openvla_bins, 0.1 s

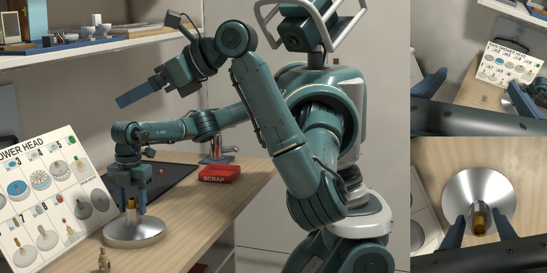R -192 191 1399, 4 97 25, 93 5 -37, 50. L -124 -78 956, -85 40 34, 24 -28 93, 110. Base. Camera 606, -4 -97 -25

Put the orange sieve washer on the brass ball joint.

128 117 125 128 128 128 115 128 128 128 128 128 128 255 128 128 128
